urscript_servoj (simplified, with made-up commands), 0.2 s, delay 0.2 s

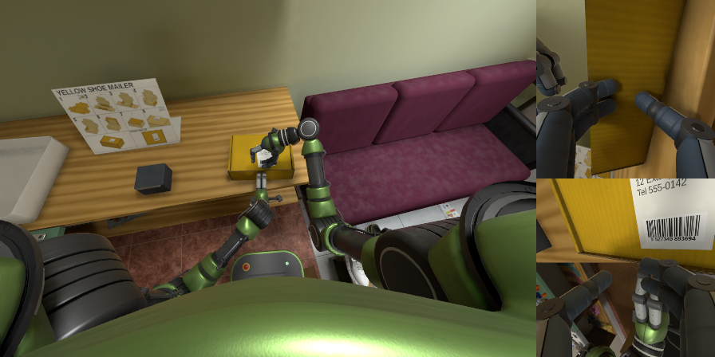R joints -6 13 107 70 -94 126, 521 0 144, -9 51 -86, -9 -86 -50, 29, tips 0 -23 145, 12 23 147, -12 23 147. L joints -48 -14 115 -25 -75 45, 488 -6 57, 96 -7 -26, -26 1 -97, 19, tips 0 19 146, 12 -18 147, -12 -17 146. Torso joints 588. Base. Camera 123 -5 775, 45 -4 -89, -8 -100 0
right: servoj([-0.1059, 0.2223, 1.8591, 1.2262, -1.6474, 2.1944])
right: rq_move(196)
right: set_thumb([0.000, -0.023, 0.145])
right: set_index([0.012, 0.023, 0.147])
right: set_middle([-0.012, 0.023, 0.147])
left: servoj([-0.8330, -0.2479, 2.0113, -0.4342, -1.3034, 0.7847])
left: rq_move(217)
left: set_thumb([0.000, 0.019, 0.146])
left: set_index([0.012, -0.018, 0.147])
left: set_middle([-0.012, -0.017, 0.146])
set_torso([0.588])
set_base([0.000, 0.000, 0.0000])

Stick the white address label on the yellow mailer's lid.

right: servoj([-0.1059, 0.2234, 1.8573, 1.2277, -1.6477, 2.1949])
right: set_thumb([0.000, -0.024, 0.145])
right: set_middle([-0.012, 0.024, 0.146])
left: servoj([-0.7760, -0.4344, 2.2483, -0.4020, -1.3274, 0.7100])
left: rq_move(215)
left: set_middle([-0.012, -0.019, 0.146])
